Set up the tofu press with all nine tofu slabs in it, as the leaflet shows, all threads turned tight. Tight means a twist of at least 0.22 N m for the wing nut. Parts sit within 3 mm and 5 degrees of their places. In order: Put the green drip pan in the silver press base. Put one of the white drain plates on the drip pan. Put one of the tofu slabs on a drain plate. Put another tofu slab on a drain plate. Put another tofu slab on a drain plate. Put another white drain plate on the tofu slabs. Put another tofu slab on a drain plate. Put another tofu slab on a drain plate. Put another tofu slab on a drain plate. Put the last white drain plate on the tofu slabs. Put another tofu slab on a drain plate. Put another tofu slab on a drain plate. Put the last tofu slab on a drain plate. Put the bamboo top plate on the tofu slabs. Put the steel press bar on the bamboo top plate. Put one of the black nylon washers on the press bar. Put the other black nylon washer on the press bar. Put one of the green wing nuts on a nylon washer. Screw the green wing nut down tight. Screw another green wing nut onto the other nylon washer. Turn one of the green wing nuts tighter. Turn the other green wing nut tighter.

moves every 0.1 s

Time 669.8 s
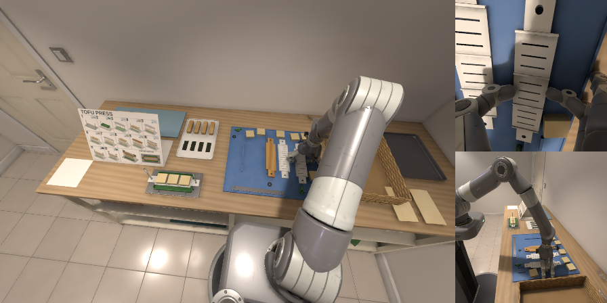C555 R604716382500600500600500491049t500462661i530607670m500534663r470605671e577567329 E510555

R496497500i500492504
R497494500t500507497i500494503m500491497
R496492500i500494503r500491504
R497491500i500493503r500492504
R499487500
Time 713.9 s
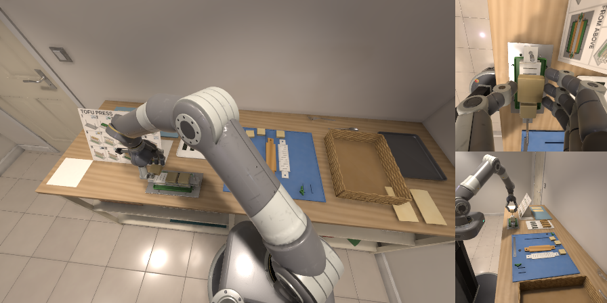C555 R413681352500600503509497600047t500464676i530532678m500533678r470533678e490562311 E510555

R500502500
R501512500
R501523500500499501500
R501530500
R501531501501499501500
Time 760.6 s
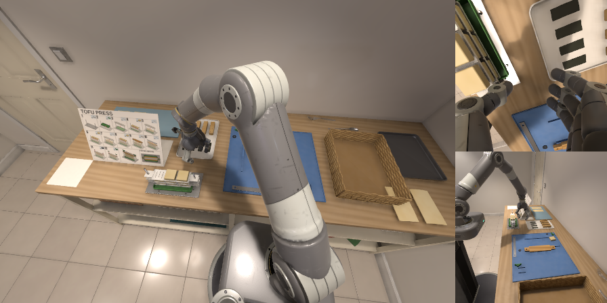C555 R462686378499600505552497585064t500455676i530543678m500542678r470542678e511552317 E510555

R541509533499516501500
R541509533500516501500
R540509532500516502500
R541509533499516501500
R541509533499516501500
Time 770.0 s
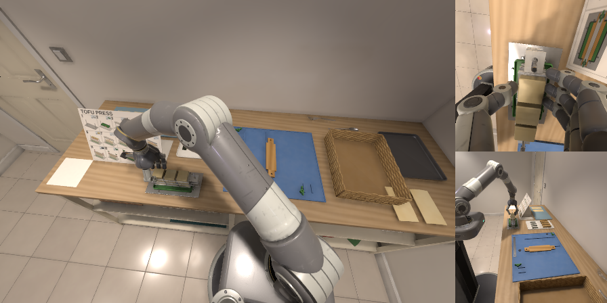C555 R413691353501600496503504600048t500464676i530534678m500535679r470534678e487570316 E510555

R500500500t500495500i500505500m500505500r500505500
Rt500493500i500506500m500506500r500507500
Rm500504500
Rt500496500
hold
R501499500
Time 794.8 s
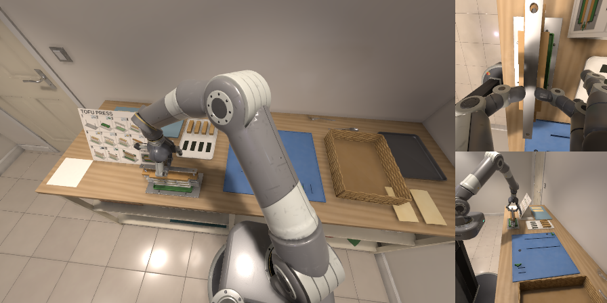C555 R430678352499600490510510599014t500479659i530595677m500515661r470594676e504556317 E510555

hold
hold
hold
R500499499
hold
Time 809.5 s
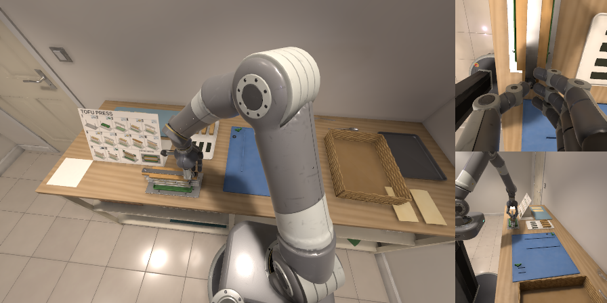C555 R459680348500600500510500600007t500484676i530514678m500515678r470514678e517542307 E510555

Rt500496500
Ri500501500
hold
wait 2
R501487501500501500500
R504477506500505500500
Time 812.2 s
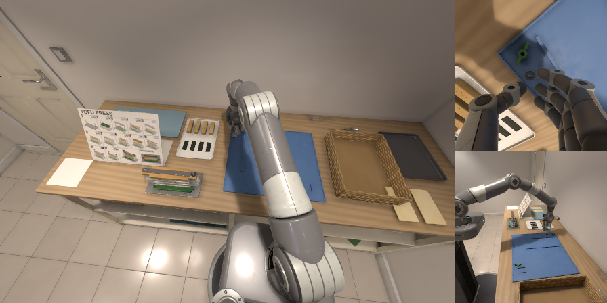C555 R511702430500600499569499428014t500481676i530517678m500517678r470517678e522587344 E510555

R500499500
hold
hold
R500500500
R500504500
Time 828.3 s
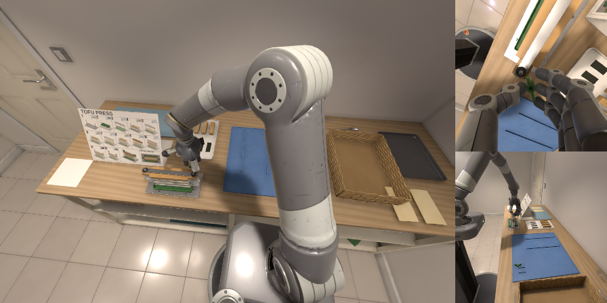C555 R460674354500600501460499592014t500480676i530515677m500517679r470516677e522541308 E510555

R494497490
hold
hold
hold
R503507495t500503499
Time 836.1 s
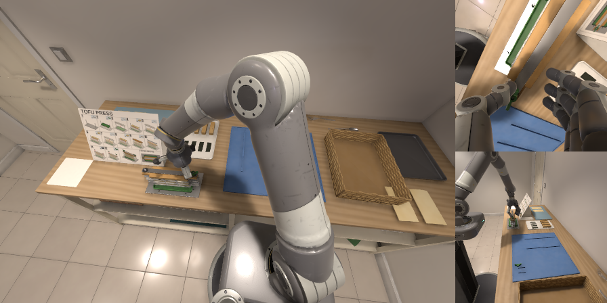C555 R449680355496599509459490591051t500461676i530534678m500535678r470534678e515545310 E510555

R511500527t500502500
R523500518
R529500508t500504500
R529500494
R523501481
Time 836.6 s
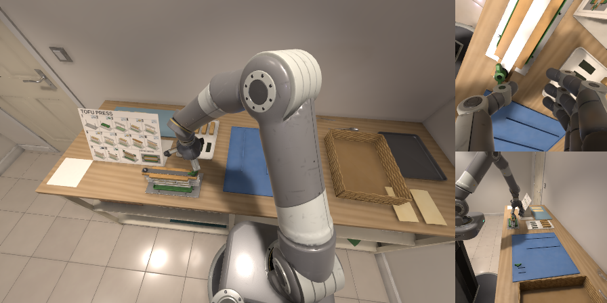C555 R460680361495599510459489591047t500465676i530534678m500535678r470534678e521544311 E510555

R509500473t500499500
R497500473
R494501483
Rt500498500
R500500499t500497500
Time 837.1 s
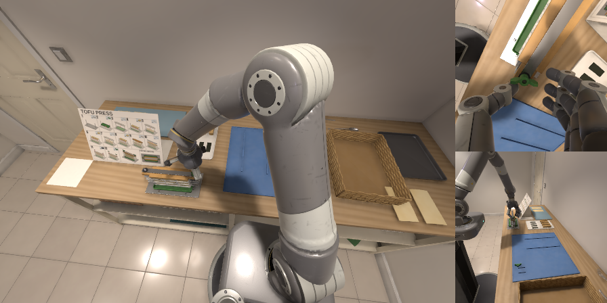C555 R461680352495599510459489590046t500465676i530534678m500535678r470534678e521540306 E510555

hold
R499497499t500497500
R499486500
R503475499t500504500i500495500m500496500r500495500
R520481496500503500500t500512500i500487500m500488500r500488500
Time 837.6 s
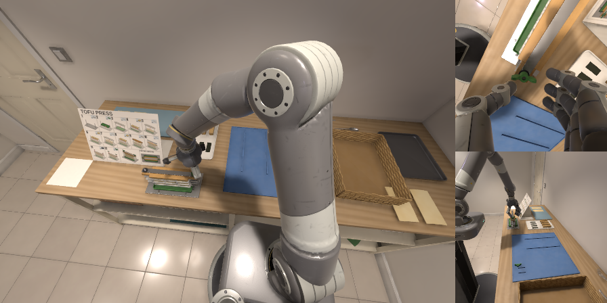C555 R461675351495599510459489590049t500462676i530534678m500534678r470534678e523538303 E510555

R538495493499505500500t500512500m500488500r500488500
R548506493499506500500t500512500i500487500m500488500r500487500
R551512492500507500500t500510500i500494500m500494500r500494500
R551515490500507500500t500505500i500495500m500494500r500495500
R551515490500507500500i500499500m500499500r500499500
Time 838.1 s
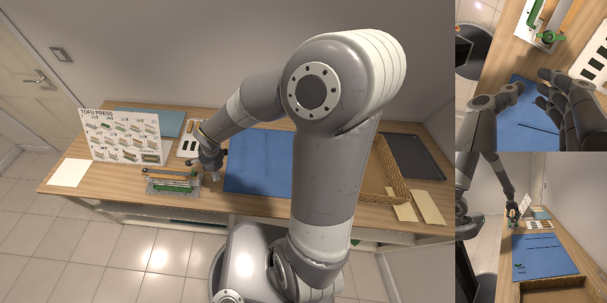C555 R486678347496599510469489595019t500478676i530519678m500520678r470519678e532532296 E510555

R552515491500507499500t500504499i500497499m500497499r500496499
R552515491499507499500t500502500i500499500m500499500r500499500
R551515490499507500500t500504499i500498499m500498499r500498499
R552515490500507500500t500506498i500497499m500496499r500497499
R552514491500506499500t500501500i500501500m500499500r500501500
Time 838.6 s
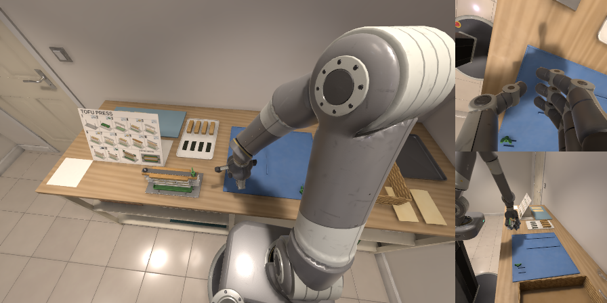C555 R514686342497599510482489598013t500481675i530516678m500517678r470517678e540531294 E510555

R551514491500506499500t500499501r500501501
R551515491500507499500
R551515490500507499500i500501500
R551514490500507500500m500501500
R552514492500507500500
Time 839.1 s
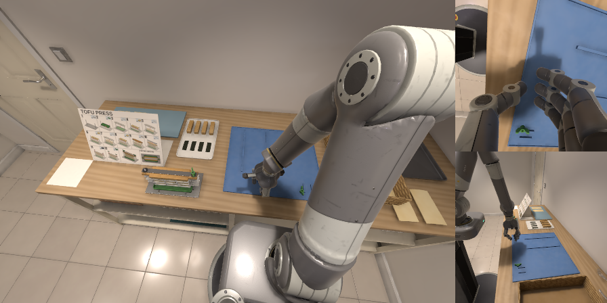C555 R542694337498599510495490599013t500481676i530518678m500517678r470518679e551532297 E510555

R552514492500507499500
R551514491500507499500
R551514489500507499500
R550513490501506499500
R540511492501505499500
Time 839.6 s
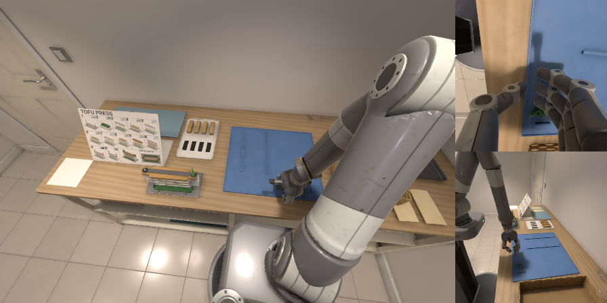C555 R570702332500599511507489599014t500481676i530518678m500517678r470518679e567537301 E510555

R528508494500504499500
R515503498
hold
R500500500
hold
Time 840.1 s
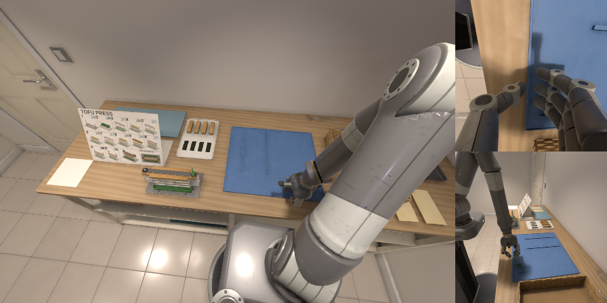C555 R578705330501599511511489599014t500481676i530518678m500517678r470518679e572539301 E510555

R500501500
R500507500
R500515499
R500518499
R500515500500501500500
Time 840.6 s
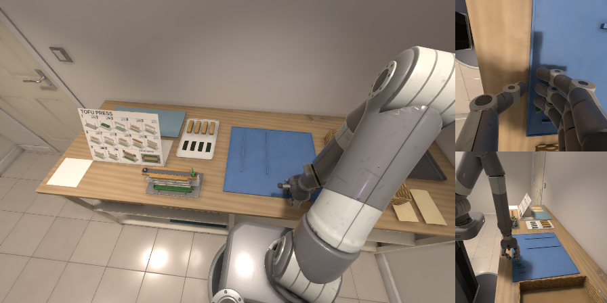C555 R578710330501599511511489599014t500481676i530518678m500517678r470518679e572543308 E510555

R499510502
R499506505500500500500
R498503509
R497501512r500501500
R496501517
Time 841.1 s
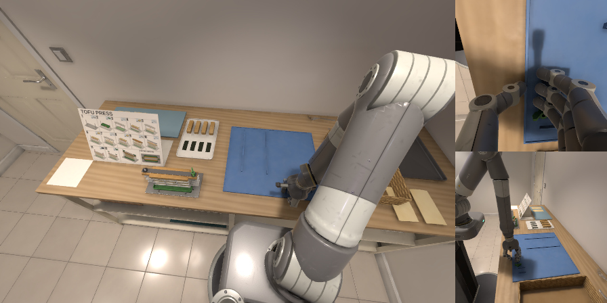C555 R577713333501599510512490599016t500479677i530518678m500517678r470516678e571546313 E510555

R496501524t500502499
R495501527
R495501527t500503499
R495501526
R495501527t500504499
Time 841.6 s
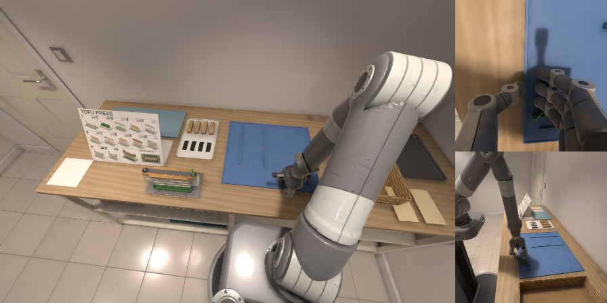C555 R575713346501599510512490599016t500478676i530518678m500517678r470517678e570548315 E510555

R495501527
R495501527
R495501526t500505498e504507505
R495501525
R496501521
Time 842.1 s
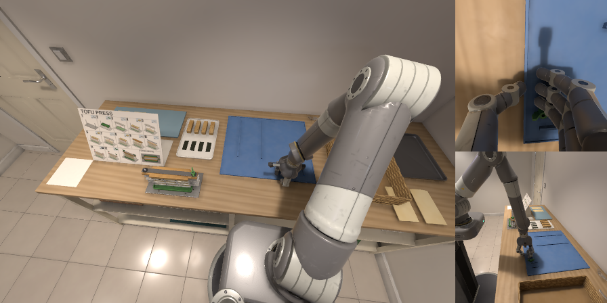C555 R573713359501599510511490599015t500479676i530517678m500517678r470518678e571551318 E510555

R496501517
R497501510t500505499r500499500
hold
Rt500503499
Rt500504498i500498499m500498499r500498499
R500499501
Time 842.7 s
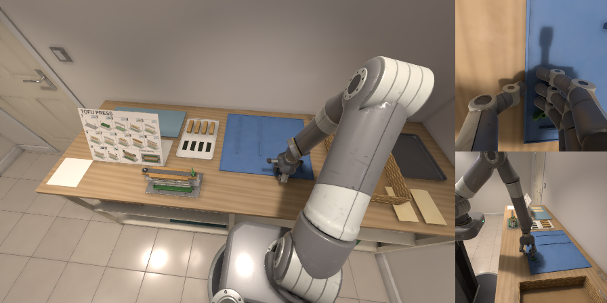C555 R572713363501599510511490599014t500480676i530517678m500517678r470518678e571552319 E510555

R500488501i500499500m500499500
R501477502500498500500t500503499r500499500
R506475502499489499500t500499500i500502500m500502500r500502500
R512479503498479499500t500494502i500505501m500505501r500505501
R517486505497472499500t500490502i500508501m500508501r500508501
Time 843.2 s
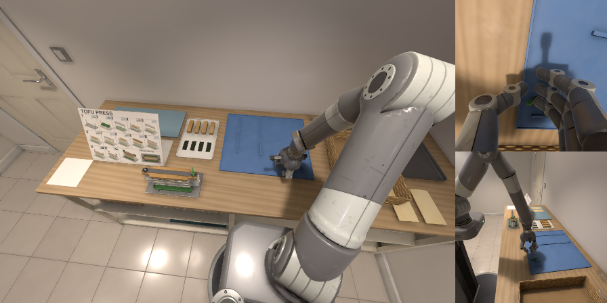C555 R575703364501600509495491599013t500482675i530518677m500518677r470518677e576547311 E510555

R519492506496468499500
R518495506496467498500
R518496506497467499500t500497500i500502500m500502500r500502500
R518496506497467499500
R518496505497468499500
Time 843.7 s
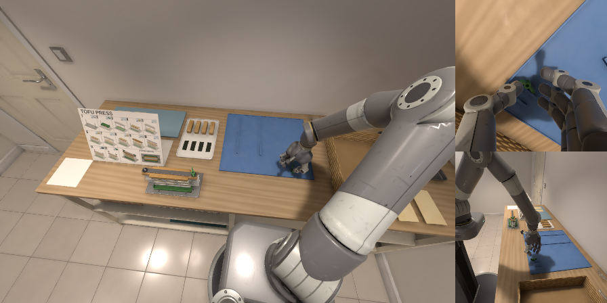C555 R584700367500600503437497578028t500473676i530524678m500524678r470524678e589551306 E510555

R514496505497474500500
R509497503498482500500
R505499502499491500500
hold
hold
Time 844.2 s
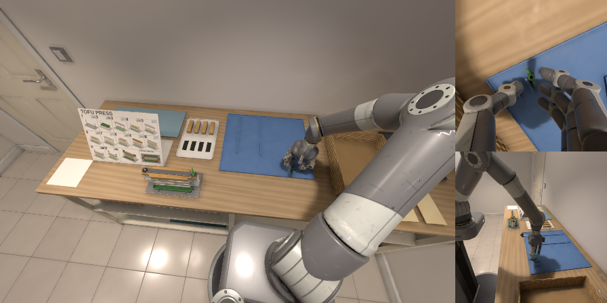C555 R589698369499600500418500557028t500473676i530525678m500524678r470524678e594554305 E510555

hold
R500507500
R500514500500501499500
R500517500500502499500
R500517500501502500500
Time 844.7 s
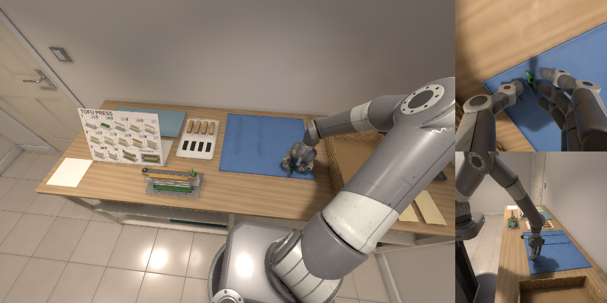C555 R589703368500600499418500558028t500473676i530525678m500524678r470524678e594556308 E510555

R499519499
R500519500e506513509
R500515500
R500508500500500500500
hold
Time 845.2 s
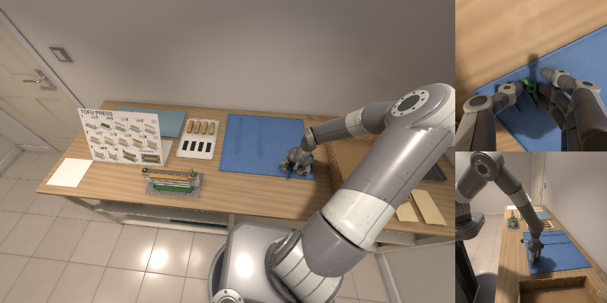C555 R589712368499600500419500559028t500473676i530525678m500524678r470524678e597562312 E510555

R500500500
Rt500504500i500495500m500495500r500496500
Rt500505500i500494500m500494500r500495500
Rt500505500r500495500
Rt500505500i500495500m500495500r500495500
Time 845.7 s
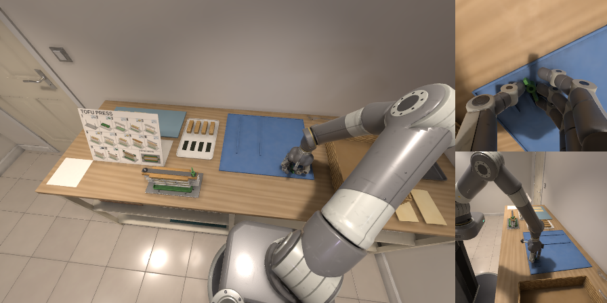C555 R589712369500600500419500559019t500478676i530519678m500519678r470520678e597562312 E510555

Rt500502499i500498499m500498499r500499499
Rt500505498i500497499m500496499r500497499
Rt500509496i500495498m500495498r500496498
Rt500511496i500495498m500494498r500495498
Rm500493498r500495499
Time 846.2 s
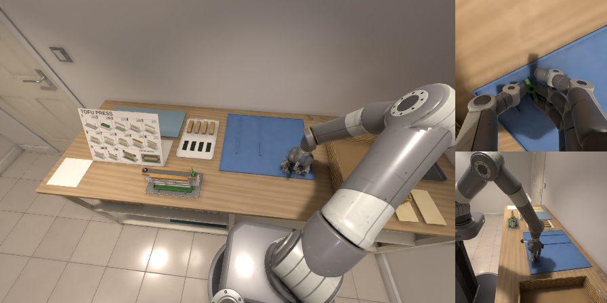C555 R589712368500600500419500559013t500482674i530513676m500518678r470517677e597562312 E510555

hold
Rt500507498m500491497
Rt500503499i500501500m500492497r500498499
Ri500501501
R500498500t500503499m500493498
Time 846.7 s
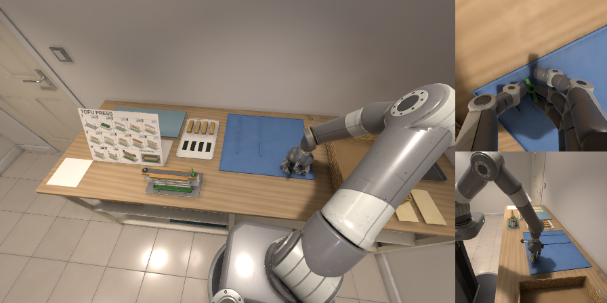C555 R589712368500600500419500559014t500481675i530513676m500518678r470516677e597562312 E510555

R499486500t500504499r500498500
R494475499500499500500
R477475498500494500500
R459481496500490500500
R449485496500488500500
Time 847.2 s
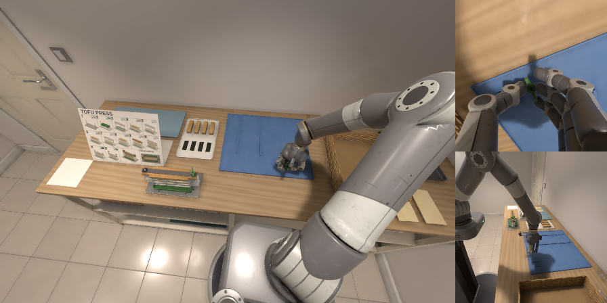C555 R576701367500600500413500550014t500481675i530514677m500518678r470516678e591554308 E510555

R448486495499488500500
R449487494499488500500t500504499m500495498
R448487495500487500500t500505499m500494498
R448486496500487500500t500504499m500495498
R448486495500488501500r500499499e482494503
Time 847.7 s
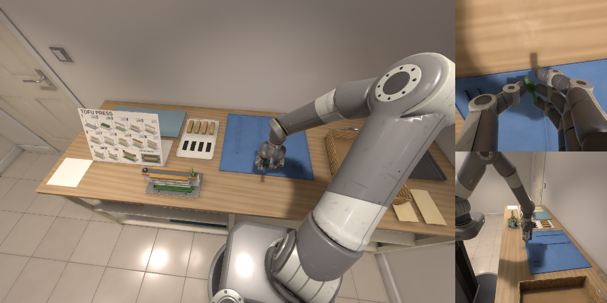C555 R548693365500600500404500528014t500481675i530514677m500518678r470516678e577547310 E510555

R449487495499488501500t500503499e484495503
R449487495499487500500i500501500e481496504
R448486496500487500500r500499500e480496505
R448486496500488501500
R449486495500488501500
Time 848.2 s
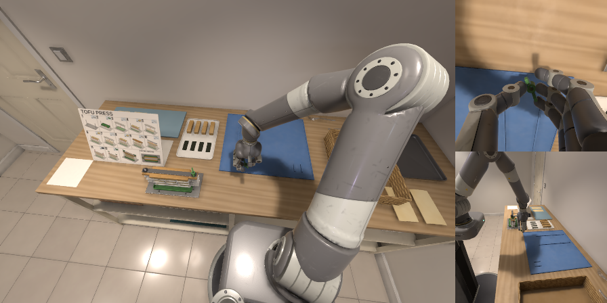C555 R519686362500600500400500504014t500481675i530514677m500518678r470517677e566545312 E510555

R449487495500487500500
R448487495500487500500
R448487495499488501500
R449486495499488501500
R449486495500488501500
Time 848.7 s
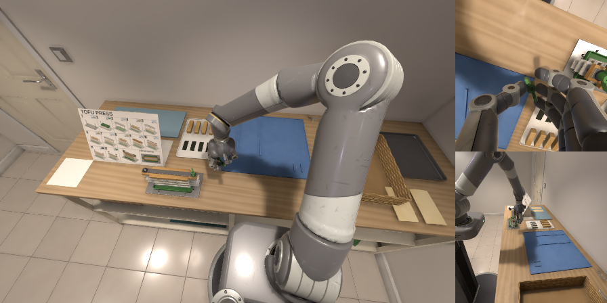C555 R491679359500600499402500480014t500481675i530515677m500518678r470516678e554545316 E510555

R449487495500488500500
R448487495500487500500e477509511
R448487496500487501500e477510511
R449487496500488501500e474510510
R448489494500488500500e471511510
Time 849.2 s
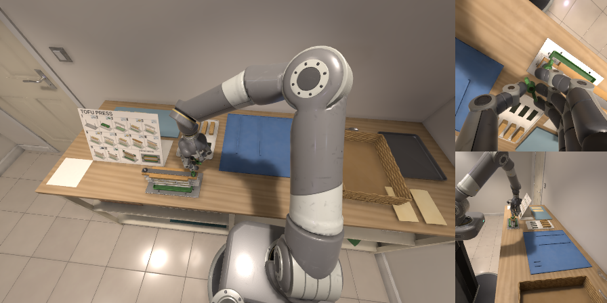C555 R462671357500600499409500458014t500481675i530515677m500518678r470516678e540549322 E510555

R447491495501487500500e468513510
R447494495501487501500
R447497495500487501500
R447499495500488500500
R447501495501488500500i500499500r500498499
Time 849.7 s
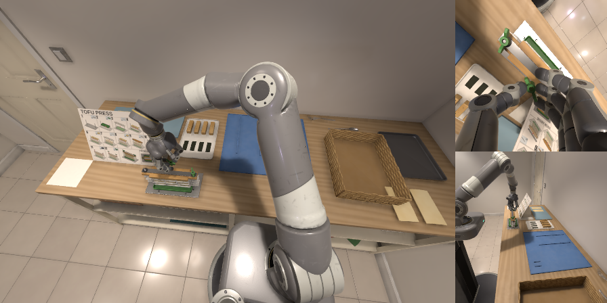C555 R433669354501600499422500437014t500481675i530515677m500518678r470516678e521559327 E510555

R447504495501487501500
R448505495500487501500t500504498
R448506495500488501500
R450507495501489501500t500504499e459529497
R459506495501490501500t500505498m500494498e466526496
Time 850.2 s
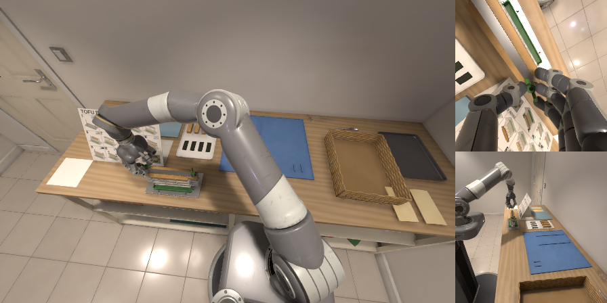C555 R405673351501600499439500421014t500481675i530514677m500518678r470516677e498573327 E510555

R471503497501493501500t500507498i500499500m500493498r500497499
R486501499501497501500
R496500500t500504499i500500501m500495499r500499500
Rt500503499i500501500m500494498
hold
